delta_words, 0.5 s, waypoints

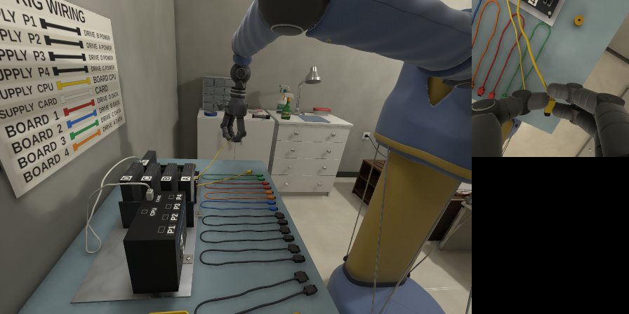R 6 297 831, -5 100 -3, -51 0 86, 0, tips 0 -13 157, 15 4 160, -15 13 160. Base. Camera 1231, 3 41 91, 100 -7 0

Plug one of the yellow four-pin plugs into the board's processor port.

R right 3 up 84 near 56 cw 18 tipleft 1t500512493i500491494m500488494 B500500500
